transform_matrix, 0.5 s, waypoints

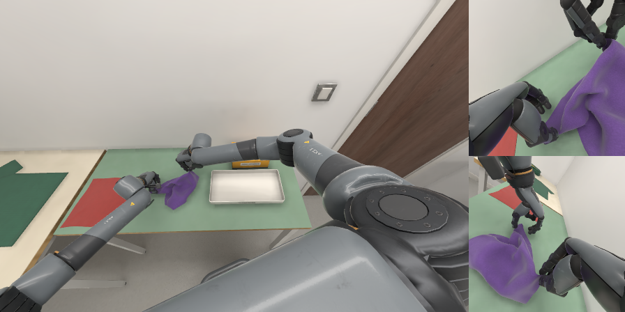R 621 25 91, -1 -1 -100, 64 77 -1, 0, tips 16 35 123, 24 50 125, 6 46 123, -14 43 56. L 611 199 37, 0 0 -100, -99 11 0, 39, tips 16 -19 124, 26 -75 125, 6 -75 125, -13 -40 67. Base. Camera 121 -28 738, 59 -23 -78, -36 -93 0
right matrix: -0.771 0.637 -0.008 0.621 0.637 0.770 -0.007 0.025 0.002 -0.011 -1.000 0.091; gripper: 0.000; thumb: 0.016 0.035 0.123; index: 0.024 0.050 0.125; middle: 0.006 0.046 0.123; ring: -0.014 0.043 0.056
left matrix: -0.111 -0.994 -0.003 0.611 -0.994 0.111 -0.005 0.199 0.005 0.003 -1.000 0.037; gripper: 0.039; thumb: 0.016 -0.019 0.124; index: 0.026 -0.075 0.125; middle: 0.006 -0.075 0.125; ring: -0.013 -0.040 0.067
base: 0.000 0.000 0.000

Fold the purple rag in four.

right matrix: -0.770 0.638 -0.008 0.621 0.638 0.770 -0.007 0.025 0.002 -0.011 -1.000 0.090; thumb: 0.021 0.064 0.110; index: 0.023 0.033 0.117; middle: 0.006 0.036 0.116; ring: -0.013 0.043 0.056
left matrix: -0.110 -0.994 -0.004 0.610 -0.994 0.110 -0.005 0.199 0.005 0.003 -1.000 0.015; index: 0.026 -0.074 0.124
